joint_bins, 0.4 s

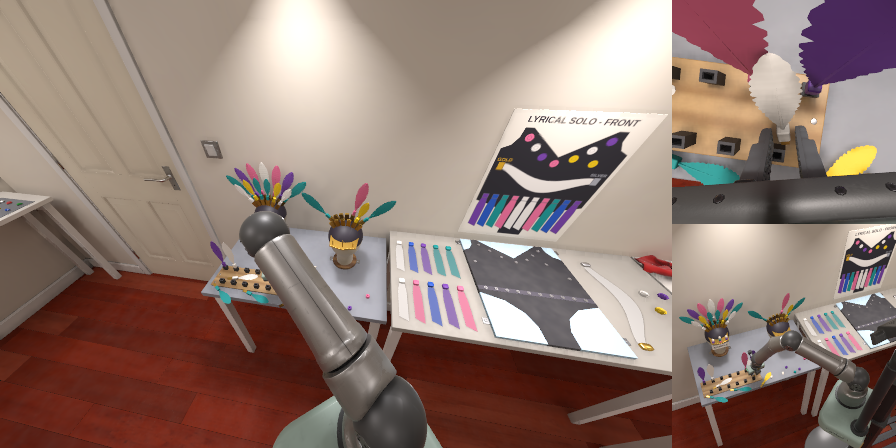R joints -15 60 -10 92 -7 15 42, 643 54 51, 26 -13 -96, -41 -91 1, 22. Torso joints 594. Base. Head -27 40. Camera 8 111 875, 68 -35 -64, -45 -89 0

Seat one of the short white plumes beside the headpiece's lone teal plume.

128 128 128 128 128 128 128 0 128 128 128 128 128 128
